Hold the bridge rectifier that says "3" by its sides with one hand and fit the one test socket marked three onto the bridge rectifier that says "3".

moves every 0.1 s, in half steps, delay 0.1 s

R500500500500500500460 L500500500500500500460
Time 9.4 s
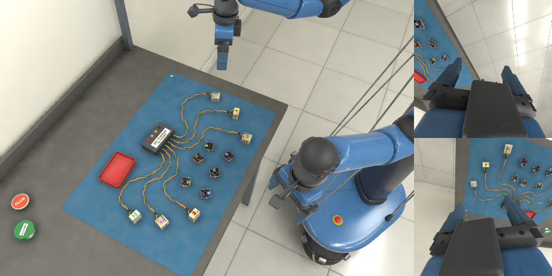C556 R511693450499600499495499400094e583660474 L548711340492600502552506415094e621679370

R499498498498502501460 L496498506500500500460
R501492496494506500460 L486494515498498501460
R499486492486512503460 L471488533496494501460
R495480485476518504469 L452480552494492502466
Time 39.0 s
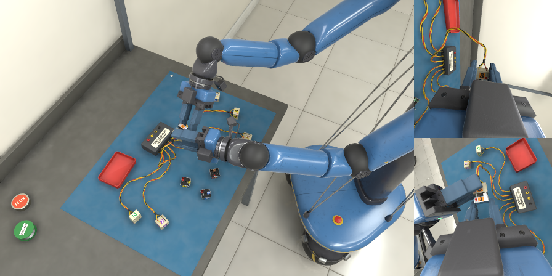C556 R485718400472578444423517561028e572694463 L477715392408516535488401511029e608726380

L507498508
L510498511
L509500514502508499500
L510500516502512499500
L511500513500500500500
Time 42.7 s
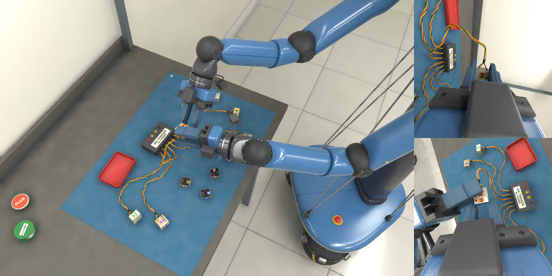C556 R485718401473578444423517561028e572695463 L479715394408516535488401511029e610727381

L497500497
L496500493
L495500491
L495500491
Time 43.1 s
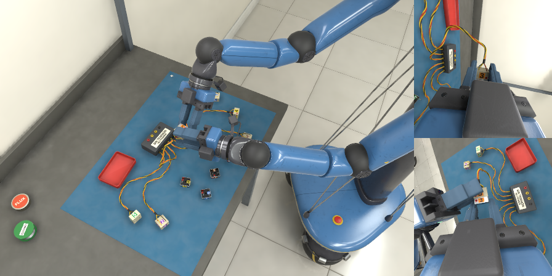C556 R484718400472578444423517562028e572694462 L477715393408516536488401511029e608726380

L496500495
L499498498
L503498501
L503500501500498500500
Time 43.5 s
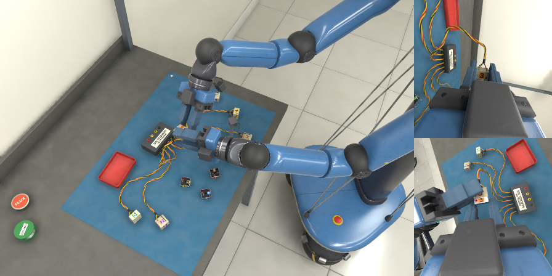C556 R484718399472577443423517562028e572694462 L477715393408516537488401511029e608726380

L501500502
hold
hold
L500500500500498500527
hold
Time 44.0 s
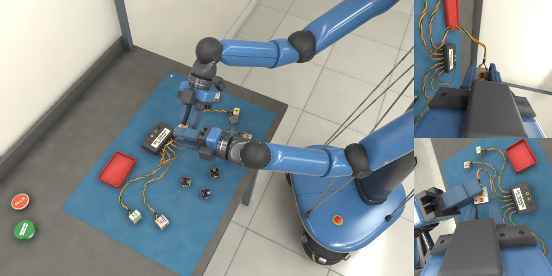C556 R484718400472577443423517561028e572694463 L478715394408516536488401511029e608727381

hold
hold
hold
hold
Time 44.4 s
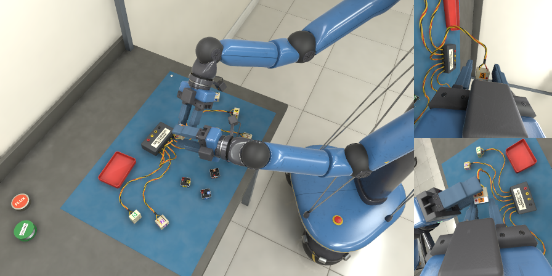C556 R484718400472577443423517562028e572694463 L478715393408516536487401511056e608727381

R500498500501498502500 L500498500499502498500
R499498503506490511500 L503498503497510491500
R498498507511480521500 L504500507496520480500
R497500509518470536500 L502500506497528467500
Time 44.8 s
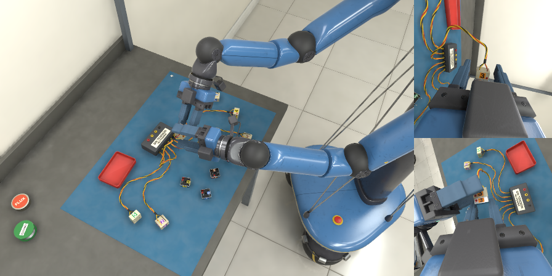C556 R484717400470577444419511558028e572695463 L478715394411521540483402513056e605725379

R493500511520460548500 L503500503502536455500
R491498510519454557500 L506500504513540445500
R488496508517452562500 L510500505525538441500
R489496506510454562500 L511498507537532446500
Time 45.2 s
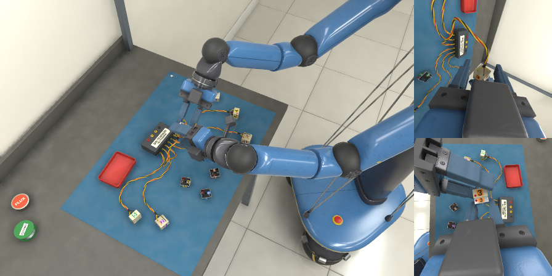C556 R482717402459572444409470528028e577702465 L479716395438545564454413516056e589709372

R491496505504458556500 L511496509543524452500
R494496502501466546500 L509494508539516464500
R496494501499476534500 L506496506532510477500
R498496501498488520500 L505498503521506487500
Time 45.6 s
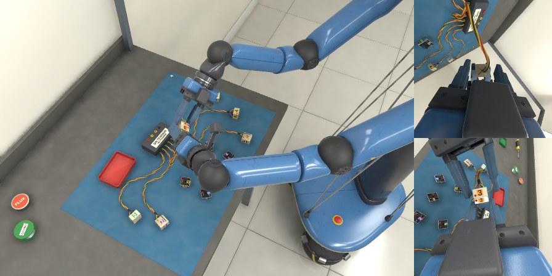C556 R480717403452556433423436502028e580709469 L481715397464538585429429502056e579694366

L503498501
hold
hold
L500500500500500500460
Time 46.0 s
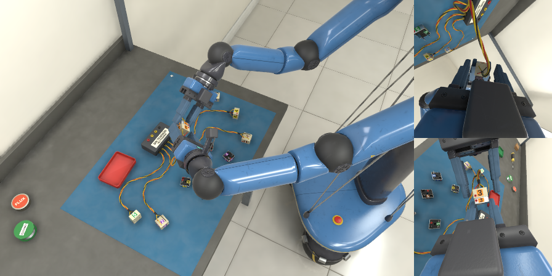C556 R480716403451553431427432500028e581709470 L481715397467534588427432499056e578692366

L500500500500500500460
L500500500500500500460
R500500500500498500500
L502498499500500500460
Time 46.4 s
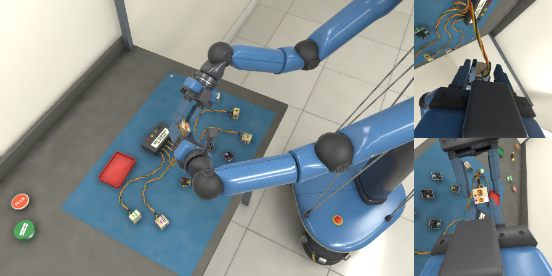C556 R480716403451553431427432500028e581709470 L481715397467534588427432499045e578691366

L502498499498500501462
R503500501
hold
hold
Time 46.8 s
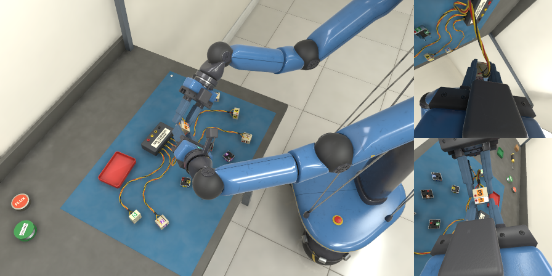C556 R480716403451552430427432500028e581709470 L481715397467534588427432499029e578692366

hold
R502500499502500499515
hold
L500498500
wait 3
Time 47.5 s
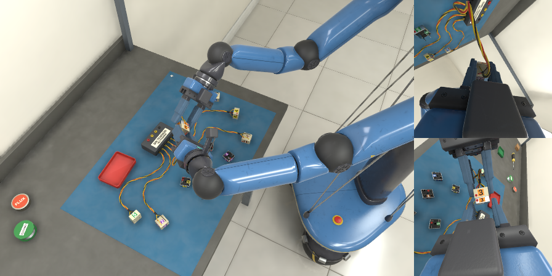C556 R480717403451553431427432499043e581709470 L481715397467534588427432499029e578692366

R504494505
R508490512
R516482524
R524468540
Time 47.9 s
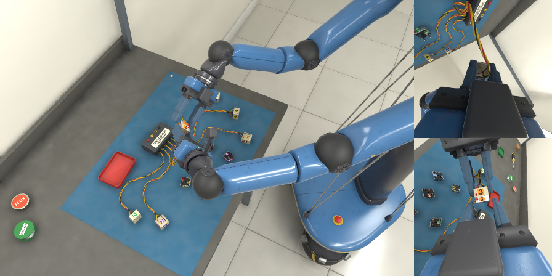C556 R481715405451553431427432499043e582711471 L481715397467534588427432499029e578692366

R525464549 L503502501496504506500
R517468545 L505506503487510513500
R510478530 L508510504475516521500
R503488514 L509516503464524531500
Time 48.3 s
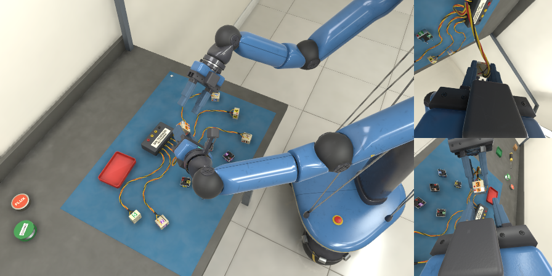C556 R486708414451553431427432499043e583713475 L482716398469538587432427508029e577691366

R501496504 L514522504455532541500
L516526505446540548500
R500498500502500499500 L518530504443546549500
L516528503442548547500
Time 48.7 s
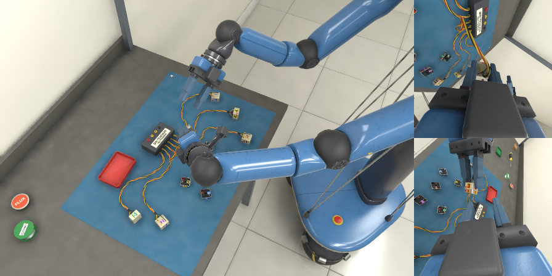C556 R486707415451553431427432499043e583713475 L485722398475560576466421551029e578694371

L514526504443550544500
L516526503444550540500
L515524501443552538500
L515526501443556536500
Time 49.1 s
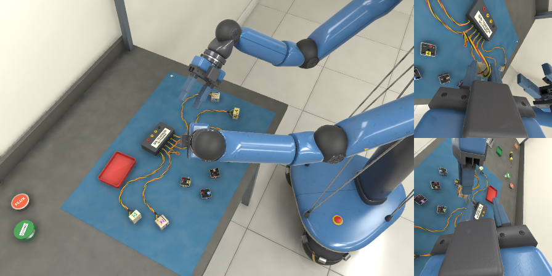C556 R486707415451554431427432499043e582713475 L488728399477581553516449585029e580699378

L513530502444556534500
L511540501448550528500
L508550499460536520500
L504560501479520511500
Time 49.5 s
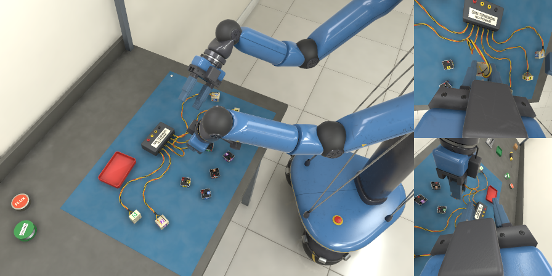C556 R486707415451554431427432499043e582713475 L491736399472592527557493582029e584706385

L503558501
L502544499498500501500
L500526500
hold
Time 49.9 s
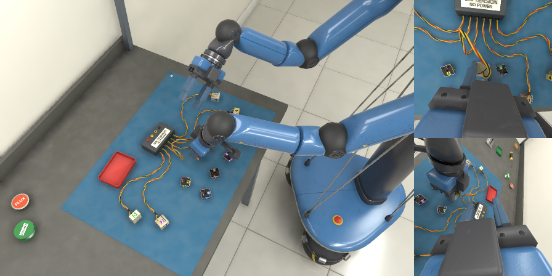C556 R486707415451554431427432499043e582713475 L491747399471593523562500579029e587708386

hold
L502498499
hold
hold
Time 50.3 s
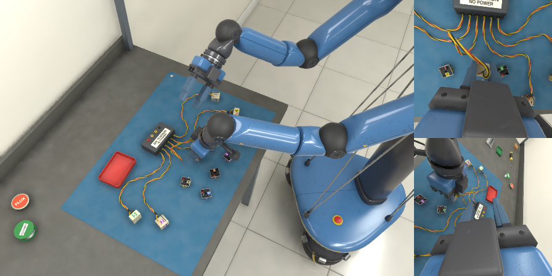C556 R486707415451554431427432499043e582713475 L491748399471593523562500579029e587709386

hold
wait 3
L500506500
L502512499500502500500
L502516499
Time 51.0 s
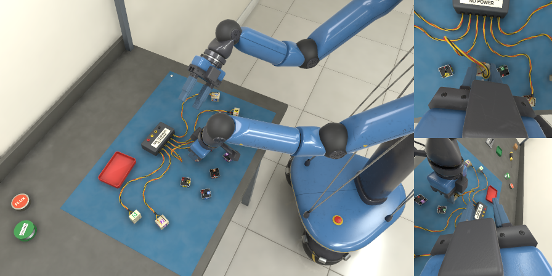C556 R486707415451554431427432499043e582713475 L491749399471593523562500578029e587709386

L502514499
L502508499
hold
hold
L500502500499500498500
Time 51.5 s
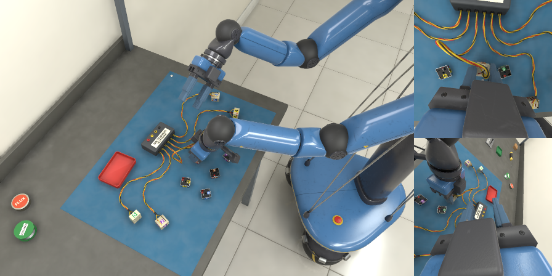C556 R486707415451554431427432499043e582713475 L491751399471593523562500578029e587709386

hold
hold
L502502499500500500510
L502502499500500500509
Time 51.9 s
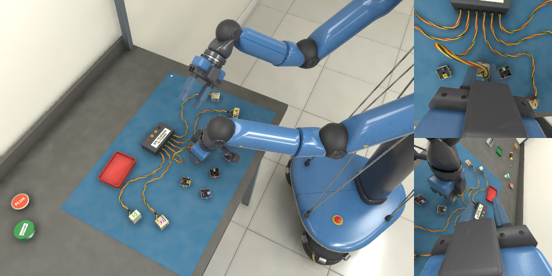C556 R486707415451554431427432499043e582713475 L491751399471593523562500578029e587709386

hold
hold
L500496500
L502486499
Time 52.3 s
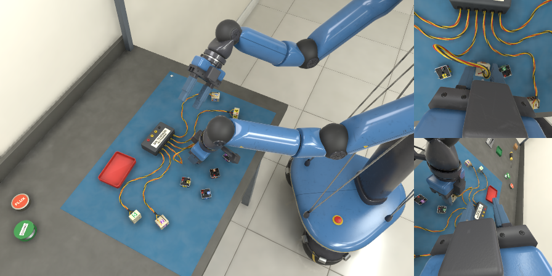C556 R486707415451554431427432499043e582713475 L491752399471593523562500578038e587709386

L505474496
L511456494501500502500
L516438492499500504500
L529420492501500510500
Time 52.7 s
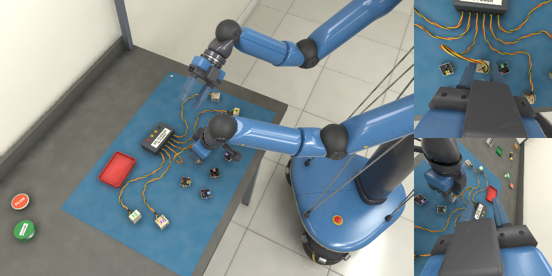C556 R486707415451554431427432499043e582713475 L493744398470593523562501578038e588710385

L540410493501500515500
L538418494501500515500
L532432496502500512500
L520454497501500508500
